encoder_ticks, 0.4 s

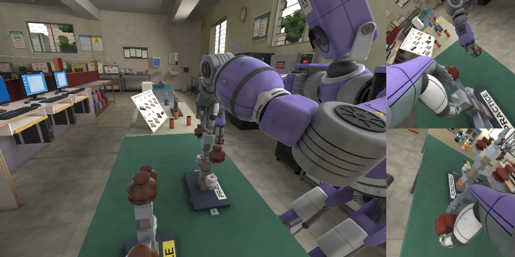R joints 120 77 -105 114 114 -51 -54, 420 -240 111, 0 0 -100, 21 98 0, 43, tips 15 16 124, 24 74 125, 6 74 125, -10 42 56. L joints 111 34 -66 99 94 -73 -16, 505 7 257, 2 0 -100, -19 98 -1, 36, tips 16 -20 125, 24 -71 125, 7 -70 125, -10 -43 56. Torso joints 384. Base. Camera 557 574 456, -1 -94 -34, -100 0 2
3415,2924,849,3340,3344,1472,1429,43,15,16,124,24,74,125,6,74,125,-10,42,56,3314,2431,1292,3180,3123,1216,1870,36,16,-20,125,24,-71,125,7,-70,125,-10,-43,56,384,0,0,2048

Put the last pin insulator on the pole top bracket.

3514,2817,865,3395,3351,1435,1569,28,17,35,121,23,65,123,6,64,123,-10,42,56,3330,2571,1344,3301,3171,1182,1939,60,16,-9,125,24,-84,125,7,-84,125,-10,-41,65,384,0,0,2048
